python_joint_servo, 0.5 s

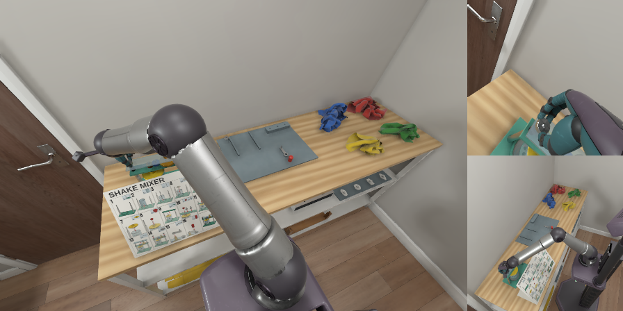R joints -28 47 11 73 -45 35 60, 631 346 223, -1 0 -100, 100 9 -1, 17, tips 9 32 123, 25 63 125, 6 66 125, -10 40 59, -21 40 54. Torso joints 809. Base. Camera 15 128 832, 61 -25 -75, -37 -93 0
arm.servo_j([-0.488, 0.820, 0.193, 1.274, -0.785, 0.609, 1.047])
arm.gripper.move(0.017)
arm.move_thumb(0.009, 0.032, 0.123)
arm.move_index(0.025, 0.063, 0.125)
arm.move_middle(0.006, 0.066, 0.125)
arm.move_ring(-0.010, 0.040, 0.059)
arm.move_little(-0.021, 0.040, 0.054)
torso.move(0.809)
base.move(0.000, 0.000, 0.000)

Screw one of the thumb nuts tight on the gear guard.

arm.servo_j([-0.629, 0.857, 0.051, 1.192, -0.770, 0.796, 1.350])
arm.gripper.move(0.002)
arm.move_thumb(0.023, 0.055, 0.114)
arm.move_index(0.022, 0.052, 0.121)
arm.move_middle(0.005, 0.052, 0.120)
arm.move_ring(-0.010, 0.041, 0.057)
arm.move_little(-0.021, 0.041, 0.052)
